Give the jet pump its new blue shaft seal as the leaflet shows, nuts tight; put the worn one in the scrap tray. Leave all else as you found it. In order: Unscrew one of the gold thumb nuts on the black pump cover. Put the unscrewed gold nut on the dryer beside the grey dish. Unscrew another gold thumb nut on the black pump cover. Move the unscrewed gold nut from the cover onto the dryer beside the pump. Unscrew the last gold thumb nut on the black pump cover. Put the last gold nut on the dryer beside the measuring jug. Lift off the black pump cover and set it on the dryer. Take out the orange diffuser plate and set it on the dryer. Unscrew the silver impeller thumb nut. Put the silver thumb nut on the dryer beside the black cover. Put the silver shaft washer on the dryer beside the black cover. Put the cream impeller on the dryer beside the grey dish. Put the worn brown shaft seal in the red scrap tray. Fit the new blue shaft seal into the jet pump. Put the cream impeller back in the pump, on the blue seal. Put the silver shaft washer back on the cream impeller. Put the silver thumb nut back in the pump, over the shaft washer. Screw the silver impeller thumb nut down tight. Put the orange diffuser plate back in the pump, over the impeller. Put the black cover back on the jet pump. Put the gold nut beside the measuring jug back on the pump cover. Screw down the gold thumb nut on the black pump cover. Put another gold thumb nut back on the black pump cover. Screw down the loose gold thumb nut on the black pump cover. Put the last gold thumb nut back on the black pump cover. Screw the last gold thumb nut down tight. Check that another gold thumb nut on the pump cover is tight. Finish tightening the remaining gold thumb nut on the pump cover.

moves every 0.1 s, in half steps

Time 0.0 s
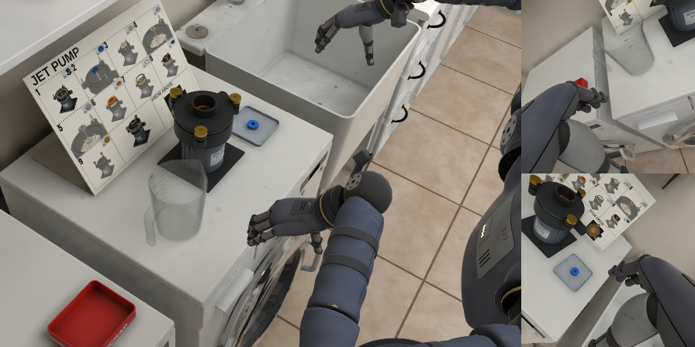C549 R568698511500600500404500529096t515488623i521606624m504606625r487607622l472604602e671656516 L535721398500600500596500471096t515512623i521394624m504394625r487393622l472396602e539684313

hold
Lm500502500
Li498500500m500519499r500511501l500502501
Li496500500m500544485r500542494l502524507
Li495500500m501555462r502563467l506554496
Lm502541456r503551448l507561468
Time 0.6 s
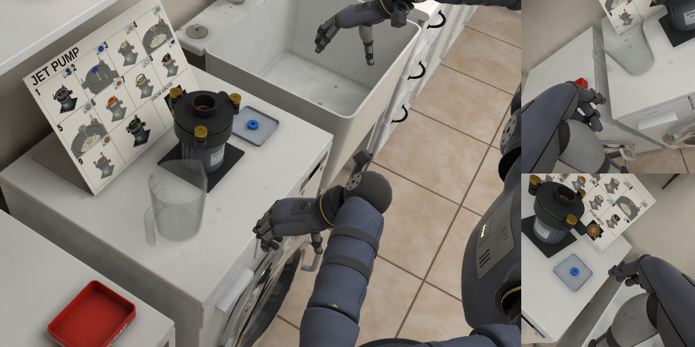C549 R568698511500600500404500529096t515488623i521606624m504606625r487607622l472604602e671656516 L535721398500600500596500471080t515512623i517394624m504439609r488437613l474423609e539684313

Li498500500m502518469r502523457l505539455
Lm501504488l501510465
Lm500501494l500499484
Lm500500495r500500498
Rm500498500 Lr500499496l501500497
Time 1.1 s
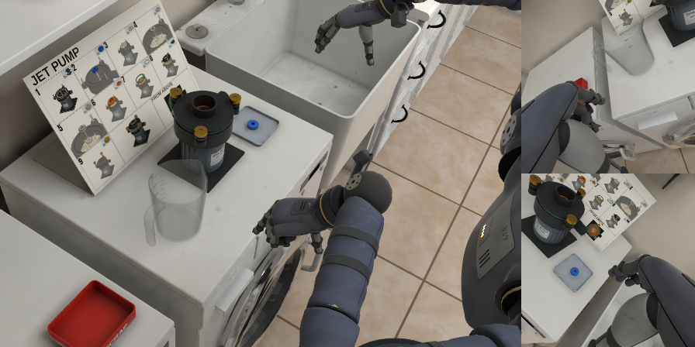C549 R568698511500600500404500529096t515488623i521606624m504606625r487607622l472604602e671656516 L535721398500600500596500471072t515512623i515394624m506457576r490460570l478461561e539684313

Ri498500500m500481499r500489501l500498501
Ri496500500m500456485r500458494l502476507 Lr500500498
Ri495500500m502445462r502437467l506446496 Lr500500499
Rm502459456r503449447l507439468
Ri498500500m502483469r502477457l505461455
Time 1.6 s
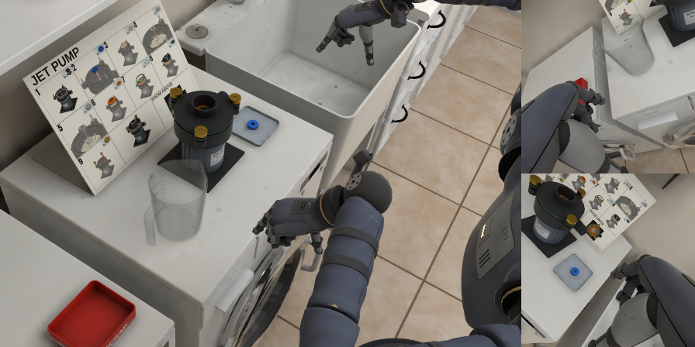C549 R568698511500600500404500529072t515488623i516604624m506545585r490540580l478541586e671656516 L535721398500600500596500471072t515512623i515394624m506457574r490460567l479461560e539684313

Rm501496487l501489465
Rm500499494r500500496l500500486
Rt500501500i500499500m500500496r500501495l500501493 Lt500499500i500501500
R489502486t500509501i500491501m500500497l501501496 L494498482t500491502i500509502
R471506466t500513501i500489501 L488496456t500488501i500512501
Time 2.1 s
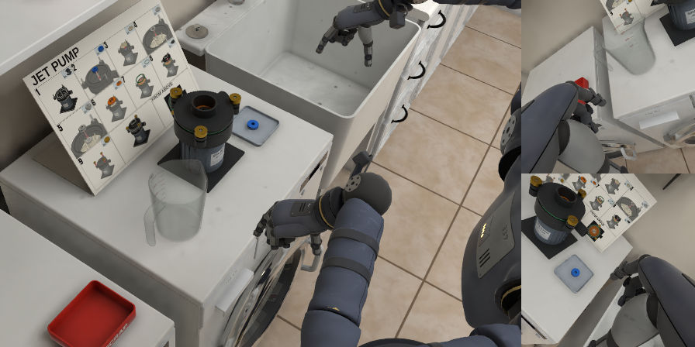C549 R566699509500600500404500529063t515493624i516599625m506544575r490540567l479539560e670655516 L535720396500600500596500471064t515507624i515400625m506457574r490460567l479461560e540684312

R451510441t500515501i500485501 L479492426t500485501i500515501
R438512423t500513500i500486500 L471490405t500489500i500512500
R430514414t500513500i500487500 L467490394t500489500i500512500
R428516415t500514500i500488500 L468490396t500488500i500512500
R430516418t500513500i500488500 L469488397t500488500i500510500e573496400
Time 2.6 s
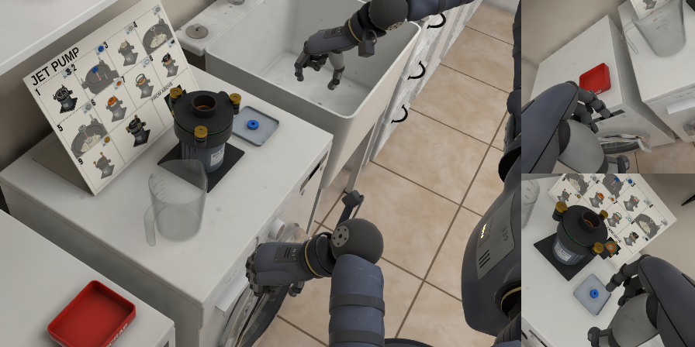C549 R549703489501600500404501529031t515515624i516578625m506544575r490540566l479539559e650637508 L527718371500600500596500471034t515488625i516421625m506457574r490460567l479461560e552686287

R430516418t500510500i500495500e404478471 L469488397t500491500i500505500
R429516417t500502500i500495500e403508486 L469486397t500498500i500503500
R429516417t500502500e402522489 L469488397t500498500
R430516418t500504499i500494499m500500499e402528484 L471490405t500497499i500506499r500500499
R430514418t501521495i502479495m500500497r500500497l500500498e403534481 L476492421t501487497i501515497m500500497r500500497l500500498
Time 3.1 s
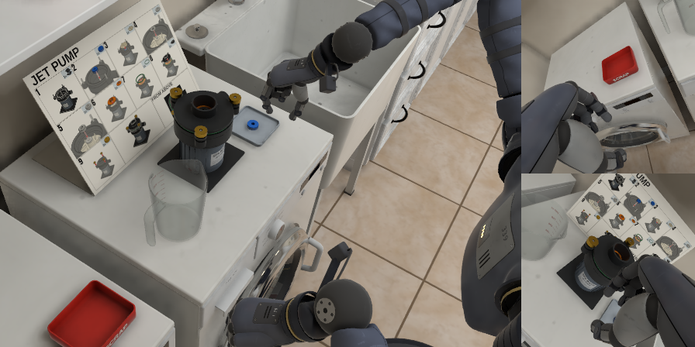C549 R532707469501600500404500529021t515522624i516571625m506544574r490540566l479539559e623638501 L520715346500600500596500471025t515481624i516426625m506457574r490460567l479461560e573686266

R437514426t500506499i500494499m500500499r500500499l500499500e412538481 L485494448t499500500i500499500m500500501r500500499l500500499
R447512439t501515496i501486496m500500498r500500498l500500498e423548488 Lt499503501i499494501m500500501l500500501
R466508462t499489503i498512503m500500502r500500502l500500501e448546499 L499500498r500500501l500500501
R485504486e478526502
Re497508502 Lt500501500
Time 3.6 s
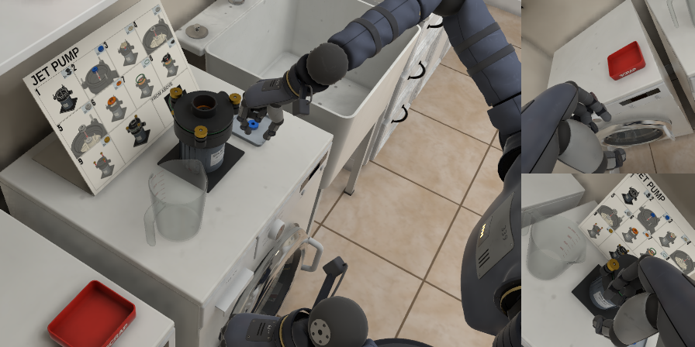C549 R520710455500600500404500529016t515525624i515568625m506544574r490540566l478539559e606648499 L517715340500600500596500471024t515481625i515425625m506457574r490460566l478461559e578686263

hold
hold
hold
B501500499
B510500491
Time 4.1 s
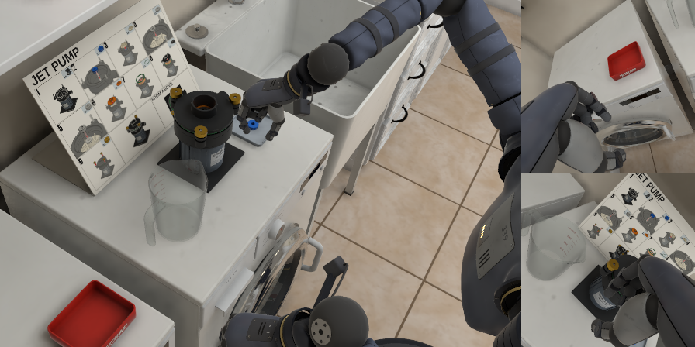C549 R520709455500600500404500529019t515523625i515570626m506544574r490540566l478539559e606648499 L517714340500600500596500471025t515481625i515425625m506457574r490460566l478461559e577686263

B525500477
R496504505 L493502504 B540499463
B551498453
L490504510 B555497449
R499502506 L499500506 B553498452
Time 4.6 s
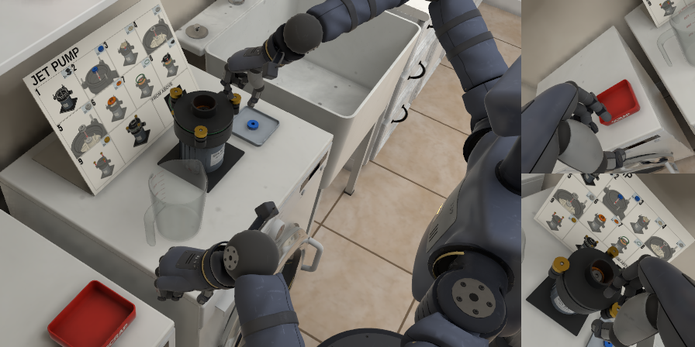C549 R510710484500600500410500543019t515523625i515570626m506544574r490540566l478539559e603648512 L489715370500600500590500457025t515481625i515425625m506457574r490460566l478461559e542686282

B545498460
B532499472
R505494493 B516500486
R503496492 L506496492
L507496490
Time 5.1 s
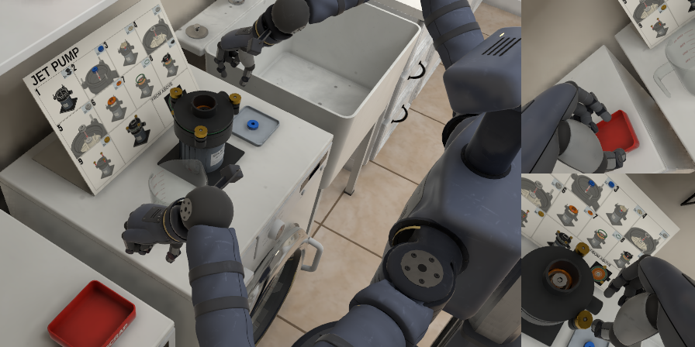C549 R507710497500600500413500549019t515523625i515570626m506544574r490540566l478539559e601648520 L478715385500600500587499451025t515481625i515425625m506457574r490460566l478461559e520686297

hold
hold
hold
R525500509
R558494514
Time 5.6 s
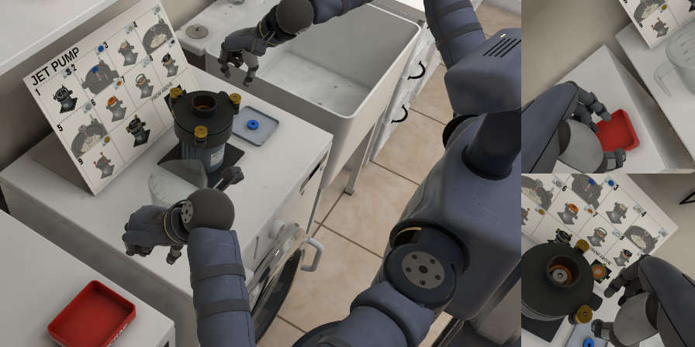C549 R510709497500600500413500549019t515523625i515570626m506544574r490540566l478539559e602648521 L478715385500600500587500451025t515481625i515425625m506457574r490460566l478461559e520686296

R586492523
R598494531
R602496535
R601496533e607534531
R603496532e610544525
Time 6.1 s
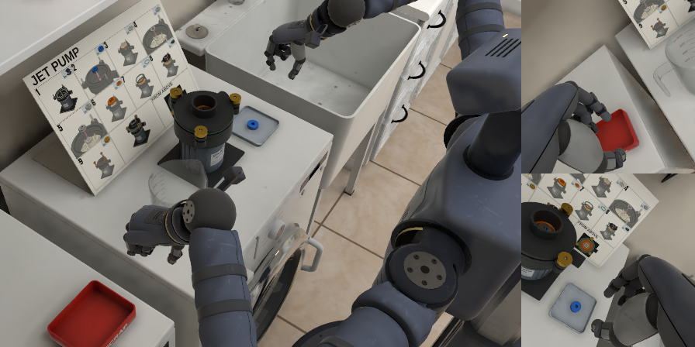C549 R536708505499600500413499549019t515523625i515570626m506544574r490540566l478539559e628652529 L479714385500600500587500451025t515481625i515425625m506457574r490460566l478461559e520686296

R604494531e611552518
R604494531e613562511
R601494531e607574505
R587496527
R569498523
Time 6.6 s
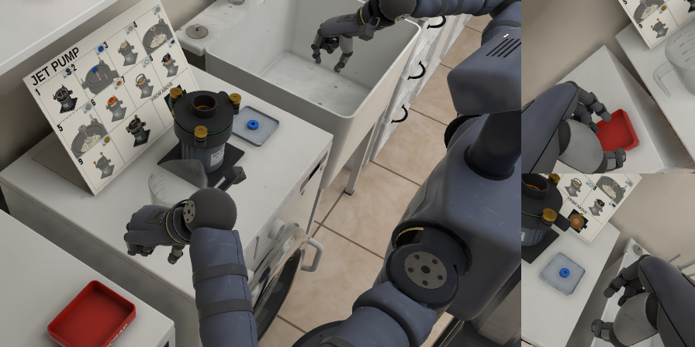C549 R562707513499600500413499549019t515523625i515570626m506544574r490540566l478539559e656669531 L479714385500600500587500451025t515481625i515425625m506457574r490460566l478461559e520686296

R539498512
hold
hold
hold
hold
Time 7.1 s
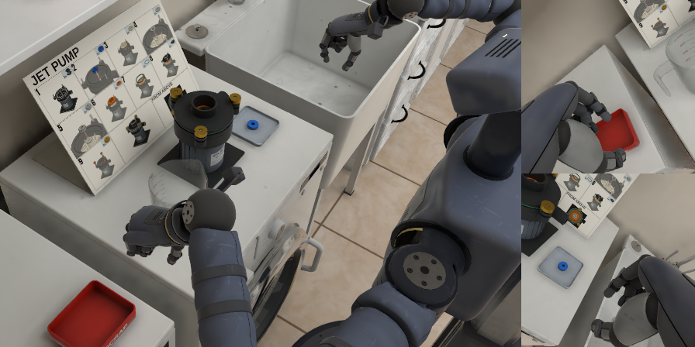C549 R565706514500600500413500549019t515523625i515570626m506544574r490540566l478539559e661674531 L479714384500600500587500451025t515481625i515425625m506457574r490460566l478461559e520686296

R501500501
R503500503500502500500
R504500507499504501500
R505500511499504501500
R508500514499506501500
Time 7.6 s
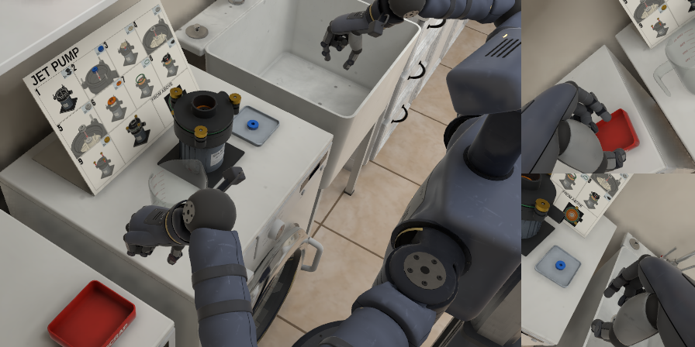C549 R566706516499600499414500551019t515523625i515570626m506544574r490540566l478539559e662675531 L479714384500600500587500451025t515481625i515425625m506457574r490460566l478461559e520686296

R509500519497508503500e511508495
R511500520497510503500e517510495
R512500521496512504500e516512493
R512502521494512503500
R511502523493512504500
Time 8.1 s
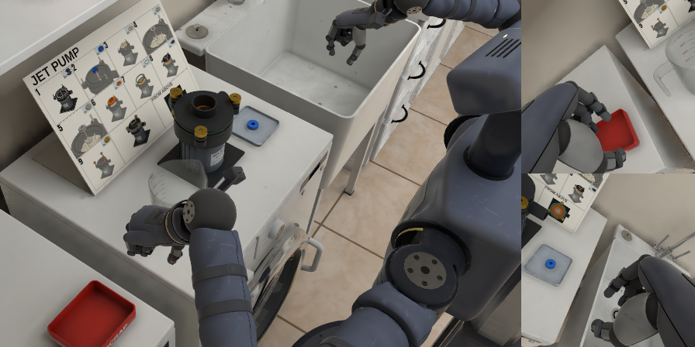C549 R569707521496600495420500560019t515523625i515570626m506544574r490540566l478539559e666679529 L479714384500600500587500451025t515481625i515425625m506457574r490460566l478461559e520686296

R512504524493512504500
R511506523491512505500
R508508520490512504500
R505510517489512505500
R501512516489510505500
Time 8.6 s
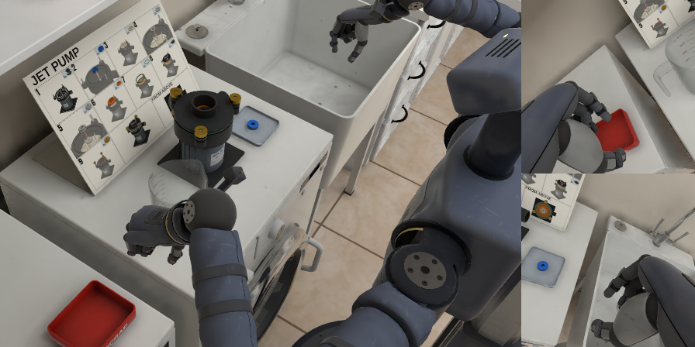C549 R571709526490599487427502568019t515523625i515570626m506544574r490540566l478539559e669686528 L479714384500600500587500451025t515481625i515425625m506457574r490460566l478461559e520686296

R497514511487508507500
R490514507487506507500
R484514501486504505500
R477514497487502504500
R472512491489500505500e490480504
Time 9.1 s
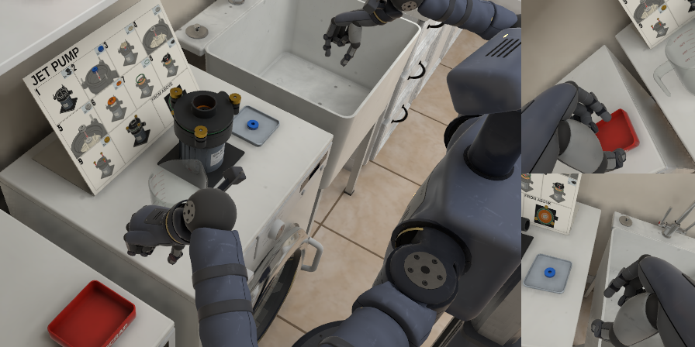C549 R567712527485596476429507571019t515523625i515570626m506544574r490540566l478539559e669688528 L479714385500600500587500451025t515481625i515425625m506457574r490460566l478461559e520686296

R466510485489498505500
R461506479490496504500
R457504475491494503500
R453500471494492503500
R450498468496490501500
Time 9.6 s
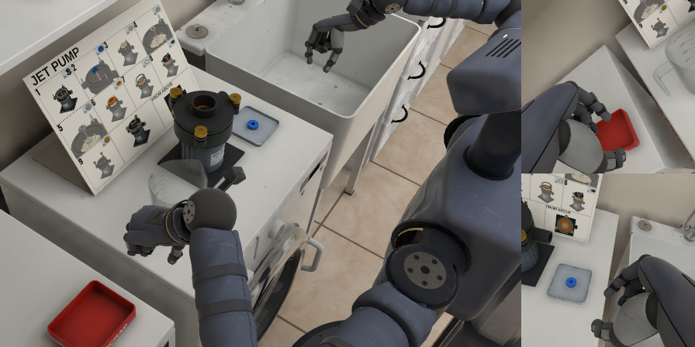C549 R556714521484593467426510567019t515523625i515570626m506544574r490540566l478539559e663675530 L479714385500600500587500451025t515481625i515425625m506457574r490460566l478461559e520686296

R450492465499488501500
R450490462500488500500
R451486461504488499500
R454484461506488497500
R457482461509488497500
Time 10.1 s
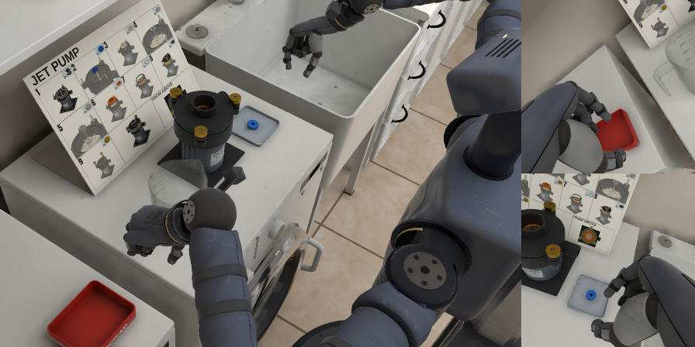C549 R542710510490594468419510557019t515523625i515570626m506544574r490540566l478539559e648658530 L479714384500600500587500451025t515481625i515425625m506457574r490460566l478461559e520686296

R460482461511490497500
R464480465511490497500
R468480470514492497500
R471480472516492496500
R474480475516494496500
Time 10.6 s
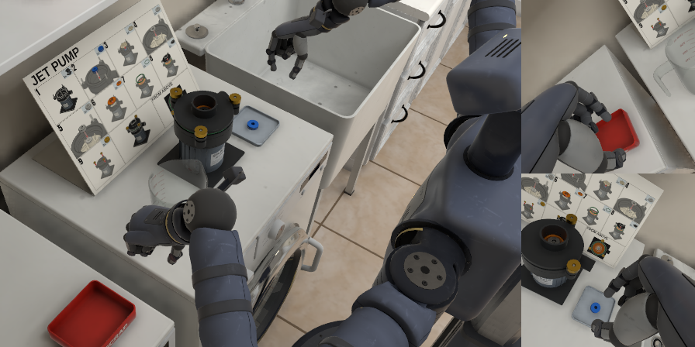C549 R533705501495598480414506551019t515523625i515570626m506544574r490540566l478539559e634645525 L479714385500600500587500451025t515481625i515425625m506457574r490460566l478461559e520686296

R478482480516496496500
R483482483516496496500
R486484486514496497500
R488484490514498497500
R490486493513498499500
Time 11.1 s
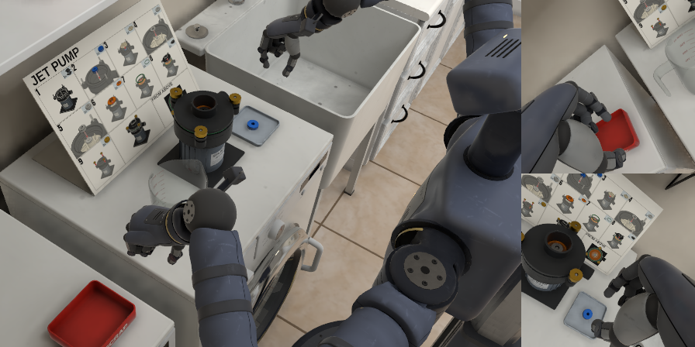C549 R529701498499600493413502549019t515523625i515570626m506544574r490540566l478539559e626637519 L479714384500600500587500451025t515481625i515425625m506457574r490460566l478461559e520686296

R492488494510500499500
R493490496510500499500
R494492497507500499500
R497494497504500499500
R499498499503500500500
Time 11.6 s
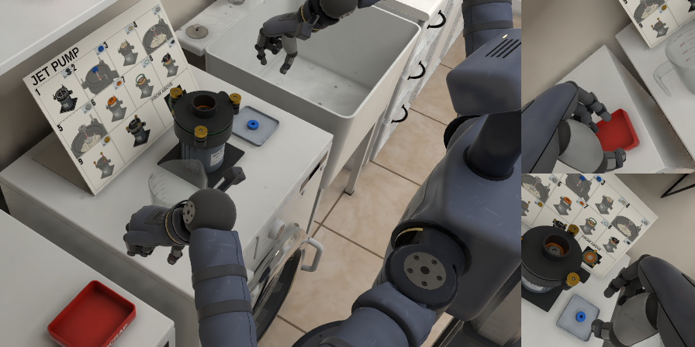C549 R528699497500600500413500549019t515523625i515570626m506544574r490540566l478539559e623633516 L479714384500600500587500451025t515481625i515425625m506457574r490460566l478461559e520686296

R500500500
hold
hold
R528500512e528524523
R557500523e559540538
R584500536e587548539
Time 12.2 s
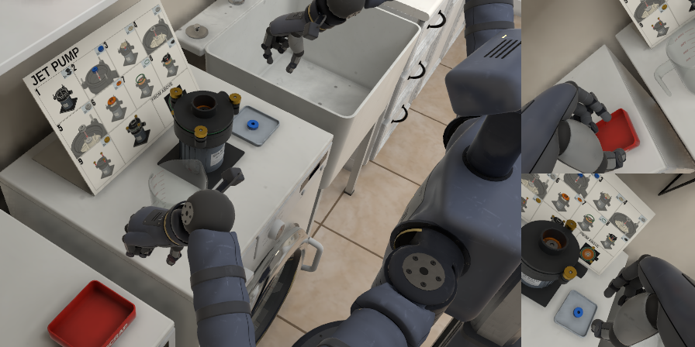C549 R533699499499600500413499549019t515523625i515570626m506544574r490540566l478539559e629637520 L478715384500600500587500451025t515481625i515425625m506457574r490460566l478461559e520686296

R599498543e605554532
R605500543e613570528
R604500542500500497500e608584524
R601500542e601604519
R602500543
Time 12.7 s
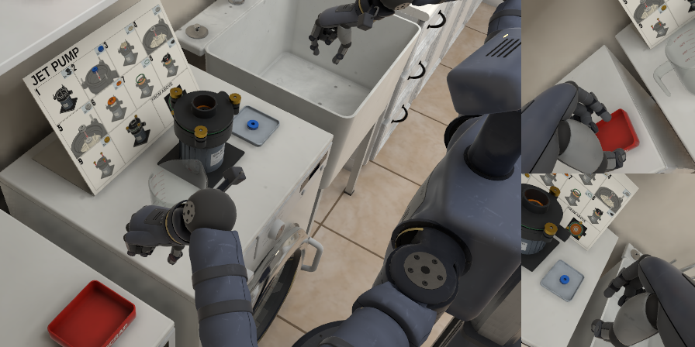C549 R557699510499600500413499549019t515523625i515570626m506544574r490540566l478539559e658658527 L479714384500600500587500451025t515481625i515425625m506457574r490460566l478461559e520686296

R602502543
R601504542
R591524537
R573550533
R541578522e512630469
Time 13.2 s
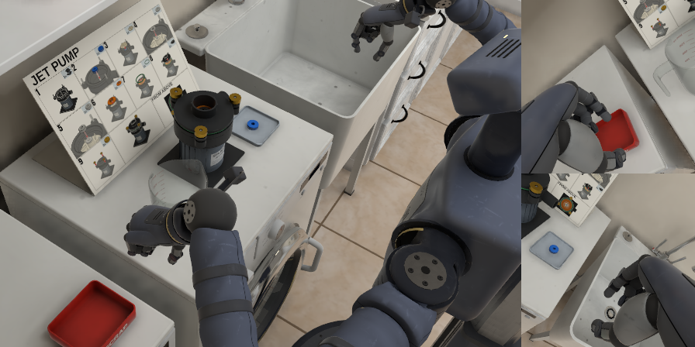C549 R584704521499600500413499549019t515523625i515570626m506544574r490540566l478539559e670702526 L479714384500600500587500451025t515481625i515425625m506457574r490460566l478461559e520686296

R511600512
R497610506
R490606501
R468578492
R445544483
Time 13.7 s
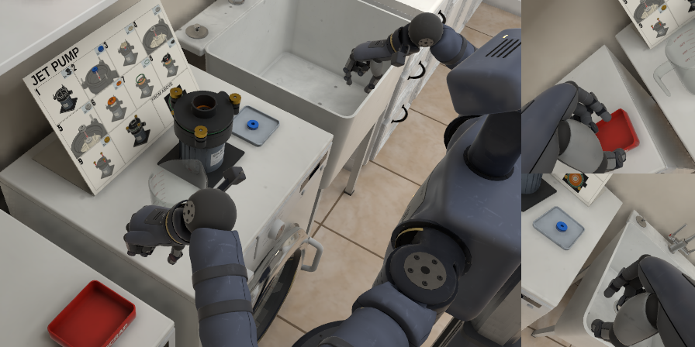C549 R583730522500600500413500549019t515523625i515570626m506544574r490540566l478539559e673721518 L479714384500600500587500451025t515481625i515425625m506457574r490460566l478461559e520686296

R447510485
R459490486
R466480488
R469478488
R469478491
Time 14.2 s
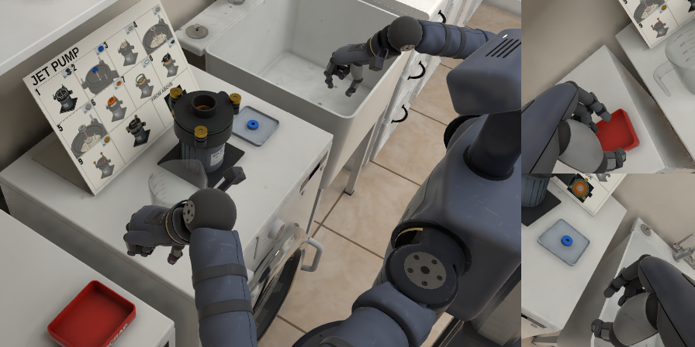C549 R572729519501600500413500549019t515523625i515570626m506544574r490540566l478539559e669698528 L479714384500600500587500451025t515481625i515425625m506457574r490460566l478461559e520686296

R465474489e480302505
R452466485e451306492
R437464475e422346488
R426456471e411380485
R416450470
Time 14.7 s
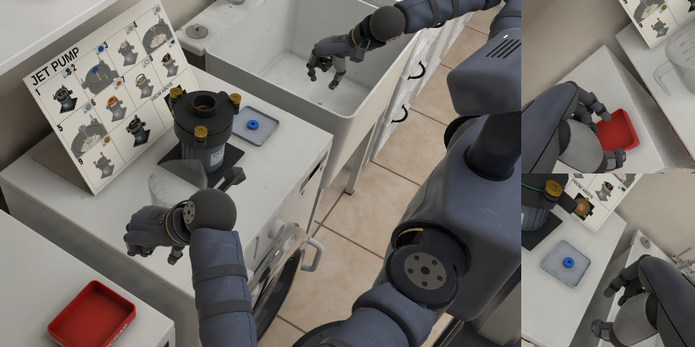C549 R558720514501600501413500550019t515523625i515570626m506544574r490540566l478539559e654653526 L479714384500600500587500451025t515481625i515425625m506457574r490460566l478461559e520686296

R409446468
R405450464
R402460464
R399476464e394482485
R396492464e394518502
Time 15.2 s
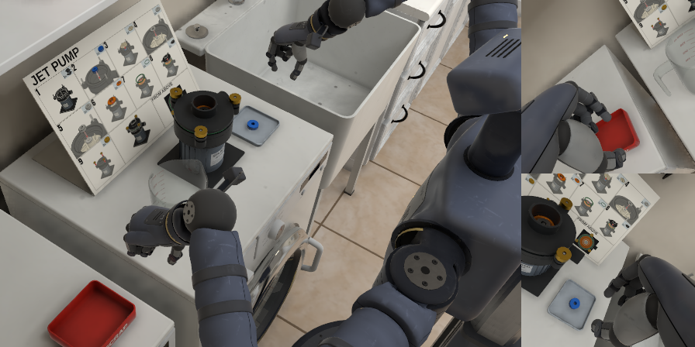C549 R535709506501600501413500549019t515523625i515570626m506544574r490540566l478539559e626636519 L479714384500600500587500451025t515481625i515425625m506457574r490460566l478461559e520685296

R396502464e392538506
R409506468e404542503
R427504473e427530495
R452502482e452518493
R475500491e475514499
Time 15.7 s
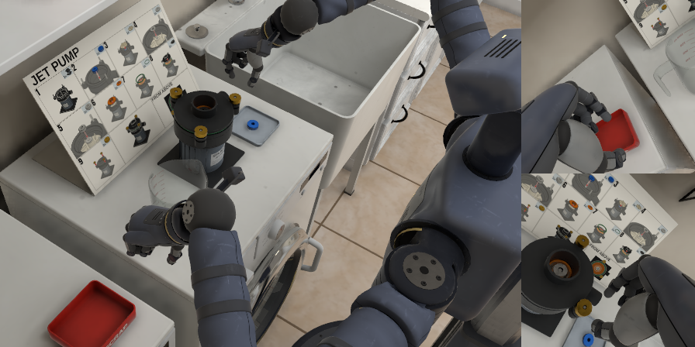C549 R510710497501600500413501549019t515523625i515570626m506544574r490540566l478539559e604644519 L479714384500600500587500451025t515481625i515425625m506457574r490460566l478461559e520686296

R490500498e490512504
R496500501e497508503
hold
hold
hold
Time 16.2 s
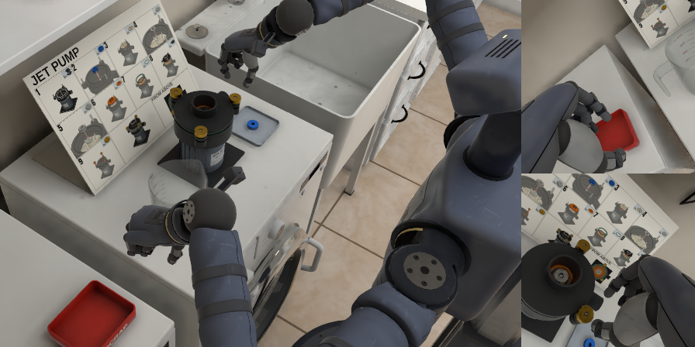C549 R509710496500600500413500549019t515523625i515570626m506544574r490540566l478539559e602646519 L479714384500600500587500451025t515481625i515425625m506457574r490460566l478461559e520686296

R528500512
R557500528
R581500541
R594498549
R599502552e608534538
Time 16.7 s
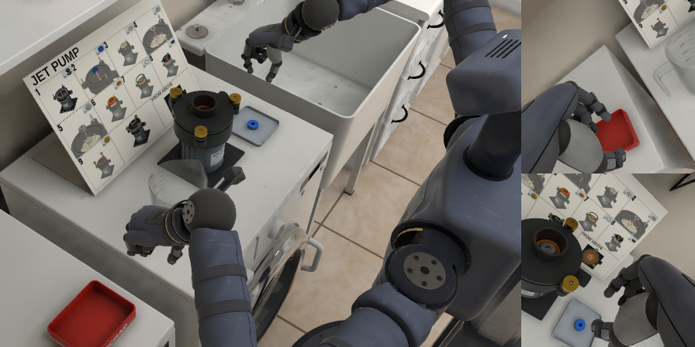C549 R524710504500600500413500549019t515523625i515570626m506544574r490540566l478539559e618648526 L479714385500600500587500451025t515481625i515425625m506457574r490460566l478461559e520686296

R598506550e611546535
R598512550e610554525
R598518550e610564517
R596524549e610580511
R596526549
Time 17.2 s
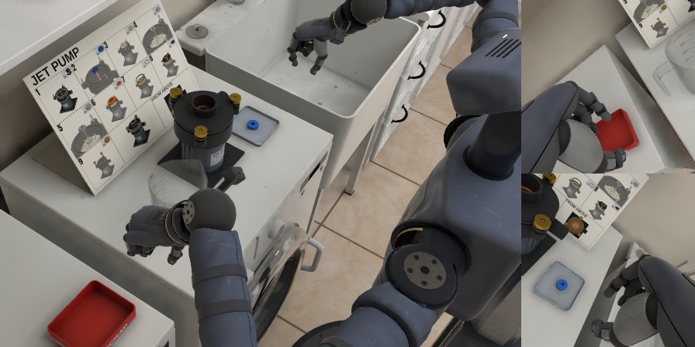C549 R550714517499600500413499549019t515523625i515570626m506544574r490540566l478539559e649664532 L479714384500600500587500451025t515481625i515425625m506457574r490460566l478461559e520686296

R596530549
R594530549
R594532549
R592530547
R581526541
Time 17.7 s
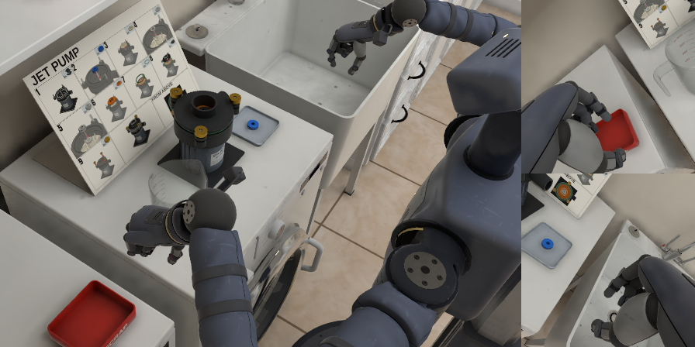C549 R575722530499600500413500549019t515523625i515570626m506544574r490540566l478539559e674697525 L479714385500600500587500451025t515481625i515425625m506457574r490460566l478461559e520686296

R564520533e541572458
R535512519
R513504507
hold
hold
